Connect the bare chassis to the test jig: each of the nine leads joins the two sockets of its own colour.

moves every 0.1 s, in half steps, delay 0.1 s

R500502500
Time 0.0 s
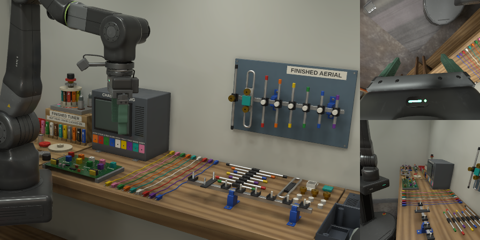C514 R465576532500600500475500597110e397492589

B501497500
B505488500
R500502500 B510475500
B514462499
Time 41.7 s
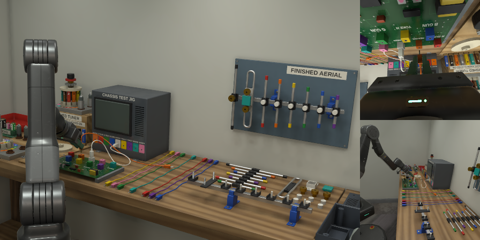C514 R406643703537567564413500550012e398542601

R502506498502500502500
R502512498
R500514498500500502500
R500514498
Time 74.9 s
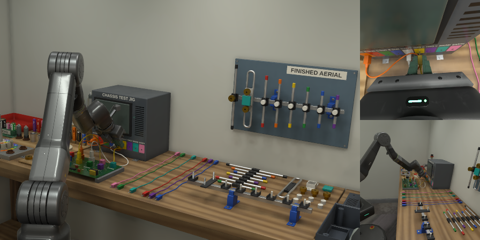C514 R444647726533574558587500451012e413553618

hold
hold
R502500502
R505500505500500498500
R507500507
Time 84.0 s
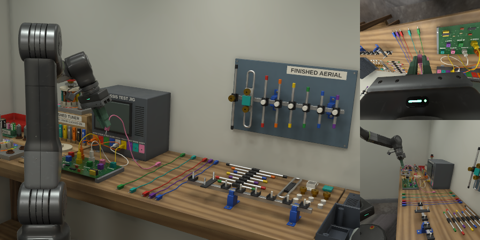C514 R440610654546587514426530560012e410529561

R479574607551480476500
R471582612552474494500
R466586607544472511500
R467586597533474524500
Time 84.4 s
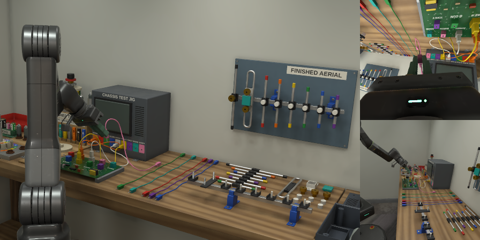C514 R435623674555570546422522559012e408531573

R478578565521482522500
R490566531510490515500
R499550510503496508500
R504536502
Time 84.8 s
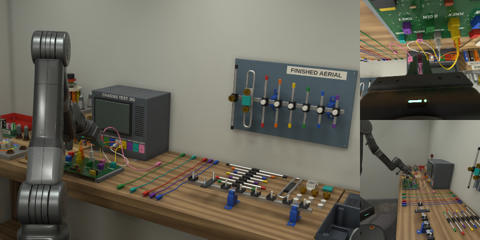C514 R429638689538567564413501550012e410535588

R502520500
hold
hold
hold
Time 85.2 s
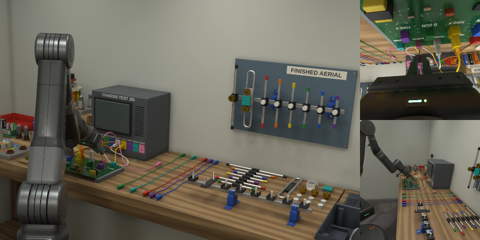C514 R430643690537567564413500550012e411537592

hold
hold
hold
hold
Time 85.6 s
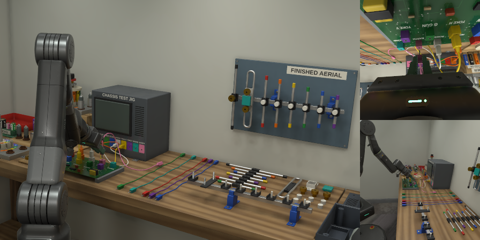C514 R430643690537567564413500550012e411537592

hold
hold
hold
hold
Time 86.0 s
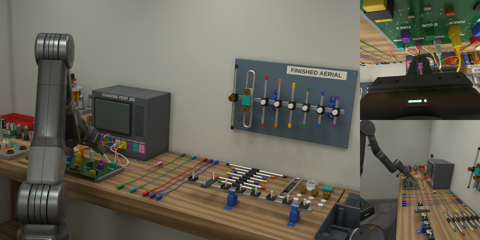C514 R430643690537567564413500550012e411537592

hold
hold
hold
hold
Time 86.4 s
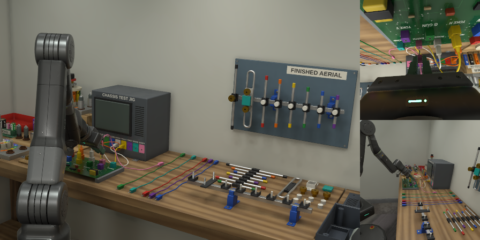C514 R430643690537567564413500550012e411537592

hold
hold
R502504498
R502510500
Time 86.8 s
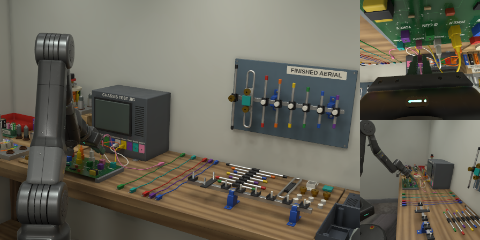C514 R430643690537567564413500550012e411537592

R502512500500498500500
R502514500
R500512498
R500512498
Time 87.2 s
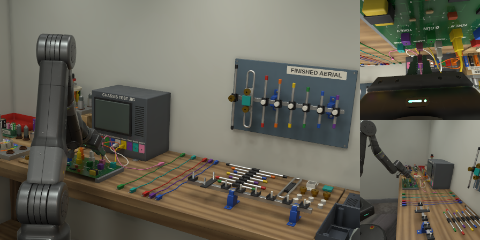C514 R430645690537567564413500549012e412537593

R500514498
R502516498
R502520498
R502520498496500502500
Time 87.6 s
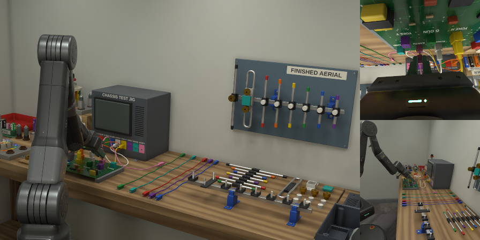C514 R430647690537566565413500549012e413538595

R502522498
R502526498494500503500
R502528498
R502528498492500503500
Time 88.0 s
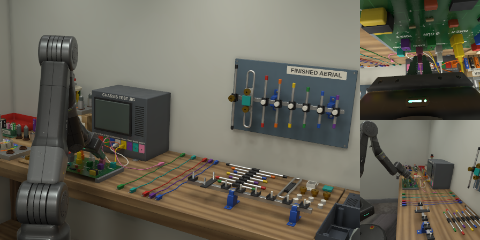C514 R430648690537567565413500549012e413538596

R502530498
R502536498493500505500
R500504500498500500500
hold
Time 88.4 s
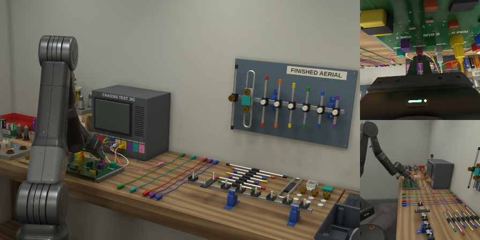C514 R430649690537567565413500549012e413539596

hold
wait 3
R500502498
R500500498
R500498498
